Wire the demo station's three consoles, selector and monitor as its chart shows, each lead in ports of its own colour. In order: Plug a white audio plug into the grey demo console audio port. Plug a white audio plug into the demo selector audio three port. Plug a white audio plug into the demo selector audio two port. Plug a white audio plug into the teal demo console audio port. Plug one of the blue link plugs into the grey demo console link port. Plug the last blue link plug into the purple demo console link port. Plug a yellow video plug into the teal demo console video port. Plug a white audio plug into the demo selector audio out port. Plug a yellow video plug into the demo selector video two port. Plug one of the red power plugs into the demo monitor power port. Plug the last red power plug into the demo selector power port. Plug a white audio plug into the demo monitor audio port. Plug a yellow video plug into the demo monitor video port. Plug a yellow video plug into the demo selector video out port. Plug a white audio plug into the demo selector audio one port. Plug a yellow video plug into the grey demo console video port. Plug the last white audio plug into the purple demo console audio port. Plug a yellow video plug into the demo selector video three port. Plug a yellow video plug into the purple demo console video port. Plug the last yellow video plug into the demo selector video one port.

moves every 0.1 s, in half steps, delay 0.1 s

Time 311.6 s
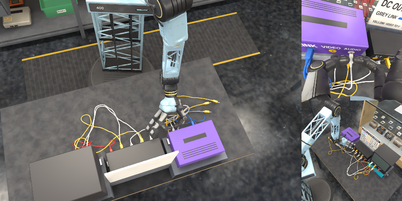C565 R550808350511563423405484473006t500483657i530626655m500512660r470626655e529650411

R500502500m500501500
R497502506497500499500t500498500
R495504515495500499500m500500499
R493506523495502499500t500497500m500501499
R492506526495502499500
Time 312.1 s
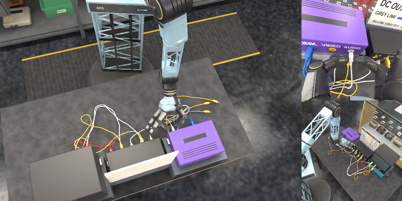C565 R549809351511561422405484474011t500480657i530626655m500515661r470626655e529651411

R492504526495500499500m500501499
R493504523495500499500t500501500m500502500r500499500
R495504515i500499501r500499501
hold
hold
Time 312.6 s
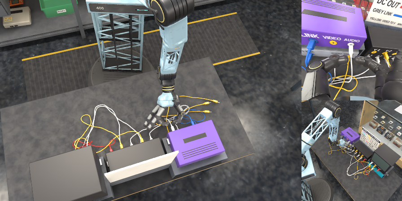C565 R548810356511559420405484475014t500480657i530626656m500516660r470626656e531654410

Rt500501501i500499501r500499501
R499500503t500502501m500498500
R499500503499502498500t500505500m500495500
Rt500505500
R500502500t500505500m500495500
Rt500504500m500495500
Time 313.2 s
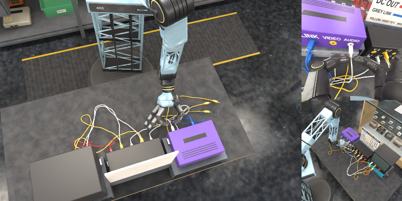C565 R548810356511558419404484476005t500484658i530625657m500513660r470625657e531654410

R503498494504498502500t500504500m500495500
R504496486506498503500t500499500m500495500
R505498481t500499500m500499500
R506502478t500503498i500498501m500494497r500497502e499504498
R507502477i500496504r500493506
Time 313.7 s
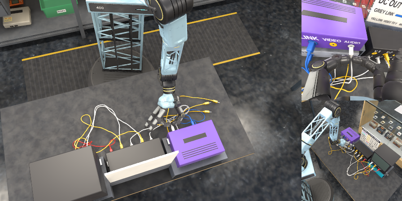C565 R549809354511561421405484474001t500485657i530625657m500509660r470625657e530652410

R507500480t500504499i500495505m500493497r500493506
Rt500504499i500492506m500492496r500494505
Rt500505499m500491496r500492506
R500500493i500496503r500492506
R497500502i500501499m500489495r500492505
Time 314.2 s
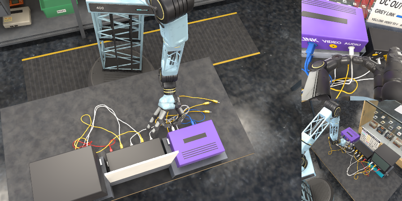C565 R549809353511561421405484474001t500486656i530612668m500510659r470615665e530652411

R496500505t500506498i500503498r500493505
R497500506t500507497i500502499m500489494r500494504
Ri500501499m500488493r500493504
Rt500508496m500487493r500496502
Rt500509495i500498501m500486492r500496502
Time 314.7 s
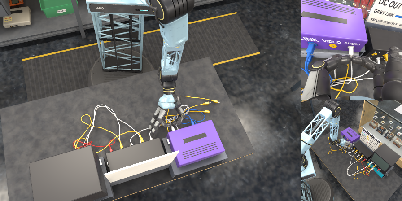C565 R549809354511561421405484474000t500486658i530611668m500509660r470604672e530652411

Ri500495503m500486491r500495502
R498502504i500494503m500486491
R498502504500502500500t500504496i500501500m500493494r500503498
Rt500495499i500512492m500506498r500517490
R499500505t500488501i500514489m500515499r500518489
R498498508t500487502i500509493m500517501r500516489
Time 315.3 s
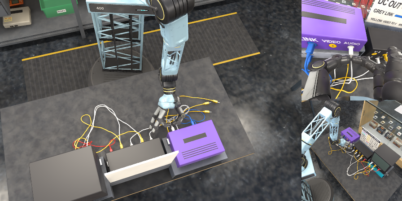C565 R549809354510561421405484475000t500485657i530612668m500509659r470604671e530652411

R498486517500498500500t500490501i500508493r500513490
R500474528500496500500t500495500i500506495m500505501r500509493
R511458542500492500500
R525446555500486500500i500503497
R550438561500478500500
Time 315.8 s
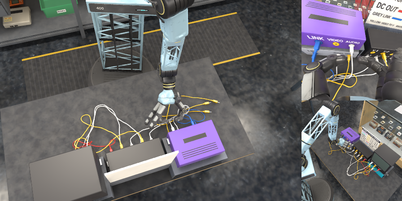C565 R549804359513561422405484472028t500473658i530623659m500525660r470625657e530646414

R573440566500472500500
R590452570500466500500t500501500i500503497e513456539
R598468573502462499500i500504496e515472530
R601484573502460499500e516490519
R600498571501458497500e513504506
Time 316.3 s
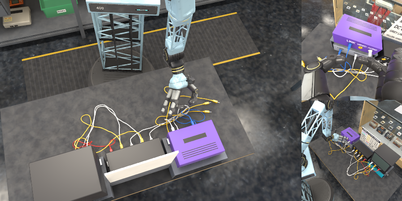C565 R570790377533561428416484448028t500473658i530622660m500525660r470625657e533633425

R599520570502456499500
R595544567502456499500i500503497
R584568560501456497500
R571590551501458497500
R558606540502462499500i500505496e523608452
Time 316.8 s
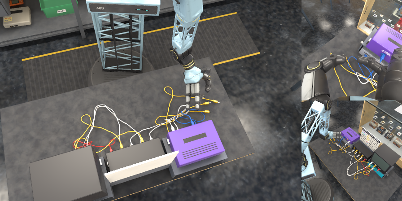C565 R596797395558562447443484420028t500474658i530621660m500525660r470625657e540640424

R550612534502466499500e520614456
R542606529502472499500i500503497e514610460
R534594519502478499500e509598467
R528576512502486499500e507580477
R521558504500492500500e504562484
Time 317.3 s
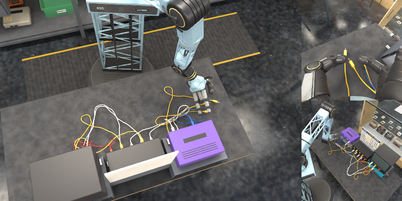C565 R610824404570562465468485407028t500474658i530625657m500525660r470625657e547667416

R512532500e501538490
Re496512493
hold
hold
R525520499t500502500m500498500
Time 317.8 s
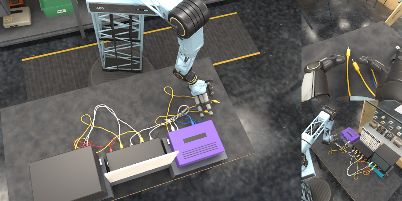C565 R613832404571562468471485406028t500474658i530625657m500525660r470625657e549674415

R547534501t500505500m500495500
R536536502m500495500
R513524502t500504500m500495500
R498516501t500503500m500495500
R499512503t500503500m500495500
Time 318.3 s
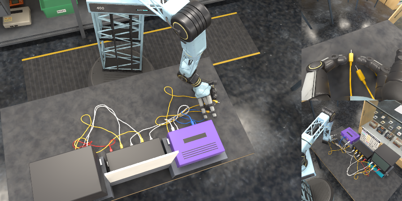C565 R620838404571562468471485406019t500478658i530625657m500520660r470625657e552681416

R499510503t500503500m500495500
Rt500503500m500495500
Rt500504500m500495500
Rt500501500m500500499
Rt500508496i500497503m500487493r500497502
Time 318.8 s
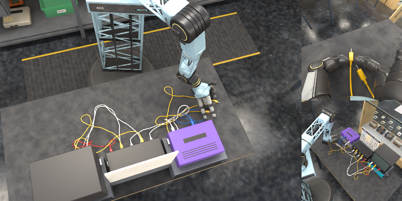C565 R620839404571562468471485405009t500481658i530625657m500514661r470626656e552682416

Rt500516491i500493506m500474483r500494505
Rt500521486i500493506m500466475r500492507
R499504503t500521486i500492506
R499496503t500522486i500492506r500493506e495502496
R501488502502500499500i500492506r500493506e493492495
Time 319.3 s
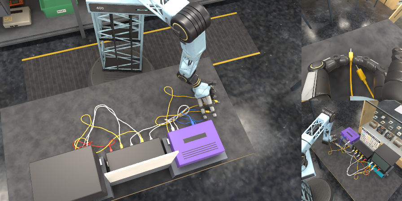C565 R619839404571563468471484406006t500482658i530617664m500512659r470623659e552682416

R501476502i500492505m500467475r500492506e491482496
R499466503i500492505m500468477r500492506
R499462503t500518489i500492505m500472481r500492506
R499464503t500515491i500492505m500477485r500492505
R501478502t500511494i500492505m500482490r500492505
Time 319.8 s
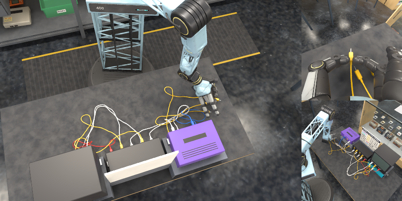C565 R620832404571562468471485406006t500483658i530605672m500512660r470611668e552676417

R499492503i500493504m500483490r500493504
Ri500496502r500493504
Ri500499500
R497500502
R488490507
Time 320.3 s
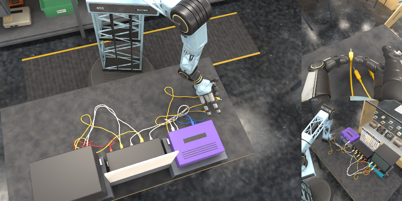C565 R619829404571562468471485406006t500483658i530597676m500512660r470601674e551672417

R473480513500502500500i500499500r500498501
R449472523500504500500
R427472533500508500500i500498501e479474492
R406470541502512499500t500512493i500498501m500481488e480476493
R391468547502516499500t500514492m500478486e475478489
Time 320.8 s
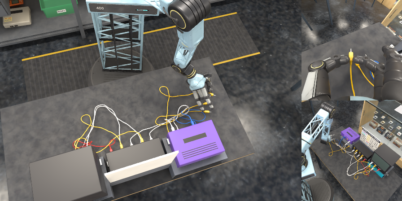C565 R607823409570563465467485407006t500483658i530596676m500512660r470599675e548667417

R382468544502518499500t500516490i500499500m500475483e468484481
R380470536502520499500t500518488m500472480e465492476
R377474519502522499500t500520487m500469477e456498468
R374478499502524499500t500522485m500467474e446502462
R378486469502526499500e433504456
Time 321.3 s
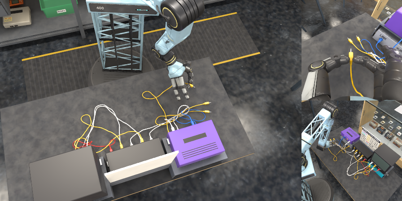C565 R575814417563563455451488414006t500483658i530594676m500512660r470599675e541662413

R384492448502528499500e424500454
R388496436502528499500e418498455
R390496435502528499500t500521486i500499500m500468476r500499500e417494461
R390496435502526499500t500519488m500471479e418490467
R390496435502526499500t500516490i500495502m500475483r500496502
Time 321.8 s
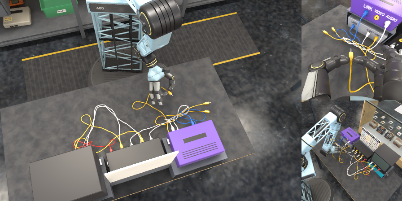C565 R544812402551564442431490429006t500483658i530594676m500512660r470598675e522661403

R389494433502528499500t500512493i500495502m500480488r500495502
R390494435502528499500t500511494i500498501m500483490e416484479
R392496434500528500500t500513492i500502500m500479487r500499500e421482484
R393496433500526500500t500515491i500503499m500476484r500500499e421482488
R391494432501526497500t500517489i500503499m500473481r500501499e422478493
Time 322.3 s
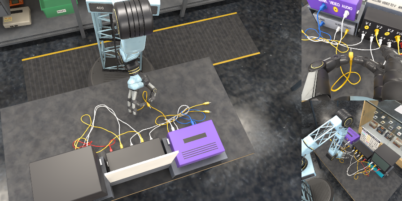C565 R514811384536564432415492448006t500483658i530592677m500512660r470593677e500657396

R392494431501524497500t500519487m500471478e426478497
R405502421500522500500t500521486m500468476e436482498
R429508407500520500500t500522485m500467474r500501500e455488498
R469518400502518499500e487500498
R507526401502516499500e514512496
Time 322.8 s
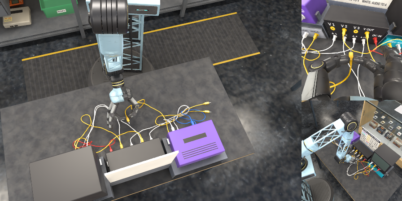C565 R490811361523564427406494466006t500483658i530594677m500512660r470594676e482653395

R526528418501512502500
R525522436501508502500
R518516455500506500500
R513514467
R509510483
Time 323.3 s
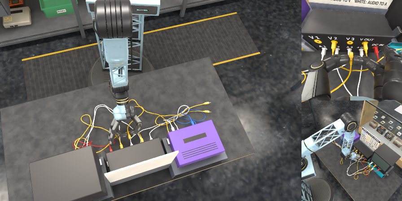C565 R494817342517564425403495474006t500483658i530594677m500512660r470594676e485656394

R505504497t500519487i500499500m500470478r500498501
Rt500517490i500494502m500474483r500494502
Rt500513492i500493502m500479487r500493503
Rt500512493i500509496m500481489r500510496
Ri500521489r500521489
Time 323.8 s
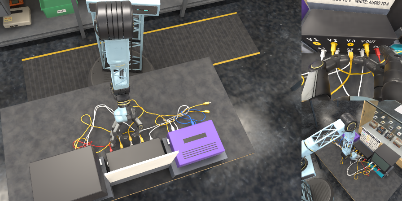C565 R495818341517564425403495474006t500483658i530588678m500512660r470589678e485657394

Ri500521489r500521489
Ri500520487r500520487
Ri500516489r500519486
Ri500512491
Ri500508494r500508493
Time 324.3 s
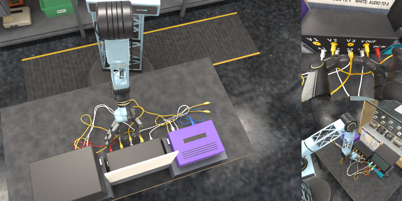C565 R495818341517564425403495474006t500483658i530618662m500512660r470621660e486657394

Ri500506495
hold
hold
R502502492500498500500
R506502483
R507502484
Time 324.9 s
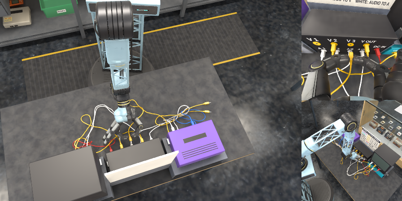C565 R495818340517564425404495474006t500483658i530626656m500512660r470626655e485657394

R506502490
R503504494
R501504495e505510497
R501502495e508510498
R504500491
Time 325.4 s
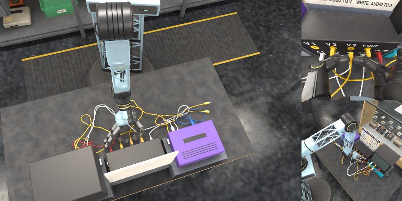C565 R496819336517565426404495473006t500483658i530626656m500512660r470626655e486658394

R505502488
R503502489
R502502492
hold
hold
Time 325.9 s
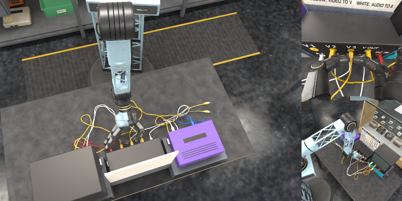C565 R497818335517565426404495473006t500483658i530626656m500512660r470626655e487658394

R502502492
R505502488
R505504485
R506504483
R507504480
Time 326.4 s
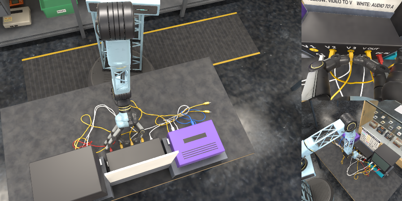C565 R497819334518565426404495473006t500483658i530626656m500512660r470626655e486658393

R507502480
hold
hold
R503504494498502501500
R502502499
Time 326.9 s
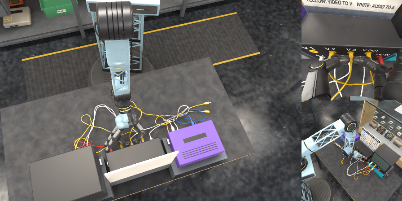C565 R497818333518565426404496472006t500483658i530626656m500512660r470626655e486658393

R501502502
R500502504
hold
hold
R499502503500502500500t500506497m500490495
Rt500499500m500499500
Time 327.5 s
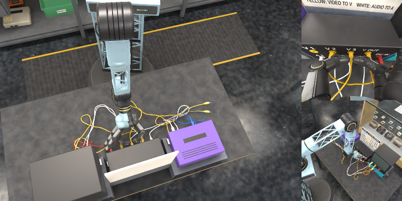C565 R497818333518564426404495473006t500483658i530626656m500512660r470626655e486658393

R500502504m500501500
Rt500499500
Rt500499500
R501500506t500498500m500500499
R498488517t500494499m500504499
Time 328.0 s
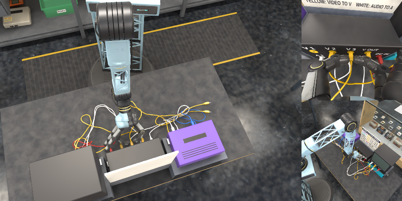C565 R497818333518564426404496474009t500482658i530626656m500514661r470626655e486658393

R498478536t500490500i500500501m500510499r500499501
R502474559498500501500t500488500m500511500e512482509
R509480583t500494500m500507500e521486508
R519488607t500499500e528498504
R527496626e535512500
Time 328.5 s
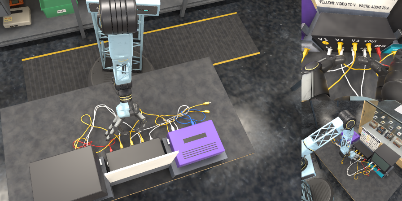C565 R498813348517564425404495474030t500471658i530625657m500524660r470625656e488653396

R533504631e543526498
R537510631e548538495
R547512628i500501499e557548494
R556514624r500499500e567554496
R572514615500498500500e576556504
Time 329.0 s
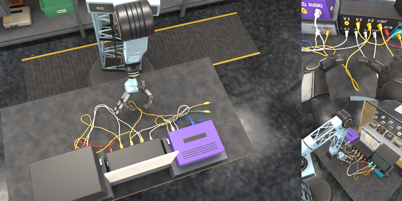C565 R509814382517564425404495474028t500473658i530624658m500525660r470625656e501659396

R585516606498494501500e585554511
R597518591498482501500e586548520
R607518576498468501500r500501500e582534526
R612516562498454501500e574518531
R618516551498444501500e567504535
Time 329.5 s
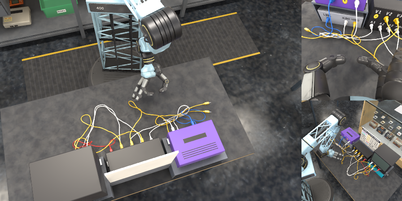C565 R534817406529564429410493457028t500473658i530624658m500525660r470626656e524672400

R621518541497438502500e557492534
R623516532497434502500e548482535
R626516521497430502500e538474533
R627514511497430499500e524470525
R628514497497430499500e514470520
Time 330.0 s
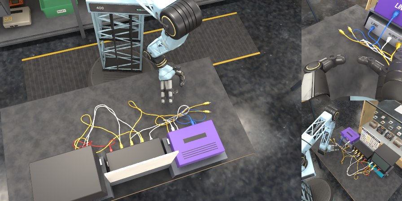C565 R568822415563563454449489415028t500473658i530623658m500525660r470625657e541671410

R626512482496432500500e504474511
R621512466496436500500e497484502
R617512455498442501500e493500495
R604516448498452501500e490516487
R586522445498462501500e493532483
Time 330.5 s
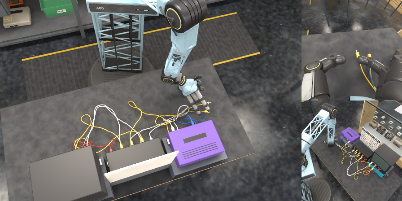C565 R602826408578562494503486401028t500473658i530623658m500525660r470625657e545667415

R542528457498476501500
R499532470498486501500
R482524485
hold
hold
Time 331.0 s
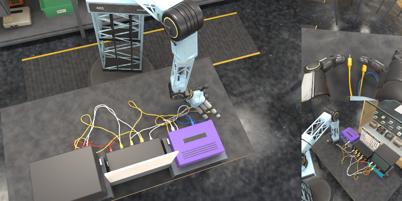C565 R608832400578562506519485403028t500473658i530623658m500525660r470625657e543674411

hold
R489516497500512500500t500503500i500501499m500497500
R481532495500520500500t500505500m500495500
R483534498500516500500
R493526500t500504500m500495500
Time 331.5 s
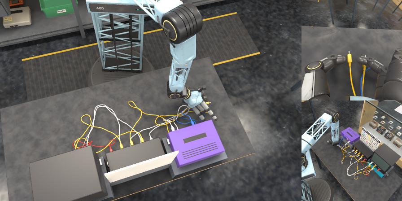C565 R606836399578563499511486402022t500476658i530623659m500522660r470625657e543677410

R498518501t500503500i500502498m500495500
R499514503t500503500m500495500
R499508503t500503500m500495500
Rt500503500m500495500
Rt500504500m500495500
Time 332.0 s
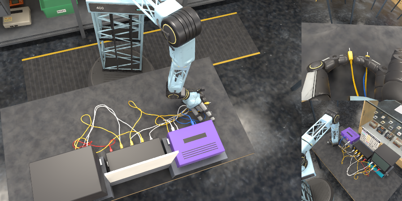C565 R606839399578562498510486402012t500480658i530622659m500515660r470625657e543681409

Rt500499500m500499500
Rt500507496i500501499m500488493r500498502
Rt500515491i500497502m500476483r500495505
Rt500521487i500494505m500469476r500491508
Ri500492506m500471479r500491507
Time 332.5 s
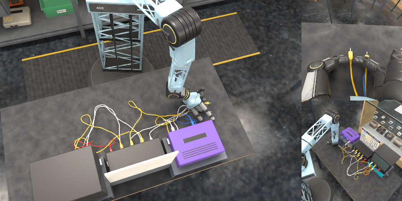C565 R606839399578563498509485402007t500481657i530618663m500511658r470623659e543681409

R499496503t500522486i500494504m500470478
R499486503i500496503r500492506
R500476504502500499500i500499501m500469478r500492506
R501466502t500520487i500501499m500470479r500492505e494476501
R501462502t500517489i500498501m500474483r500492505e496468505
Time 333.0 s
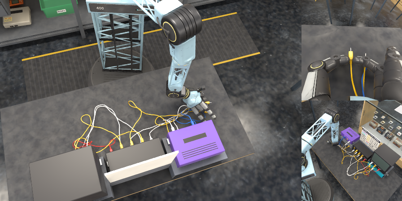C565 R605836399578562498509485402006t500482658i530608670m500512659r470613667e543678410

R501464502t500514491i500496503m500479487r500492505
R499478503t500510493i500493504m500484491r500492505
Rt500510494i500496502m500485492r500492505
Ri500499500r500492504
R499502503i500499500r500495502
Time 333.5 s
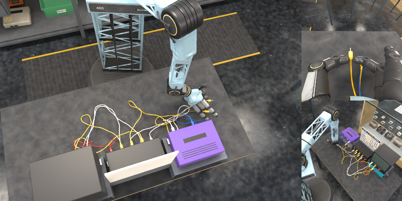C565 R606829399578562498509485402006t500482658i530601674m500512659r470601674e542671411

R498498504i500498501
R490486506i500496502r500497501
R479472512500502500500
R460460523500512500500
R445448530502520499500e486452508
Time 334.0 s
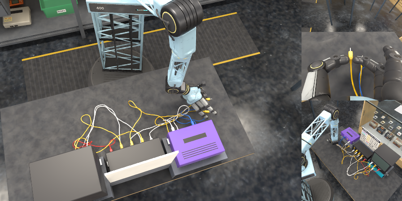C565 R603825400578562497507485401006t500482658i530599675m500512659r470595676e541668411

R432432530503532501500t500511493i500498500m500483491
R426414525503544501500t500513491m500480488
R433400509503554501500t500516490i500498500m500477485e477402536
R441394490504558500500t500518489i500498501m500474483e480396549
R441404470504562500500t500519487m500472480e477404548
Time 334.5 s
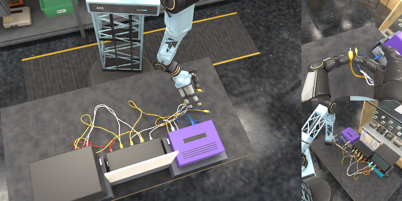C565 R585803404571563469470488405006t500482658i530596675m500511659r470594676e537647418

R431424453504564500500t500521485m500469477e477422539
R418460439503566498500e483460519
R411496431503566498500t500523485m500468477e492498498
R416538431503564498500
R430564432502560499500
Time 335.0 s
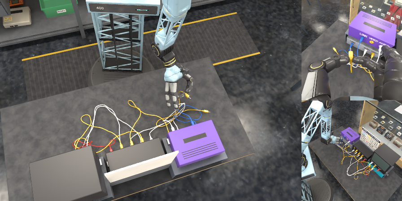C565 R563791389545564438423493437006t500483658i530594676m500512660r470594676e533631426

R464570426502554499500
R497558419502546499500
R515540426500532500500e525540492
R519526441500522500500
R518518455500514500500
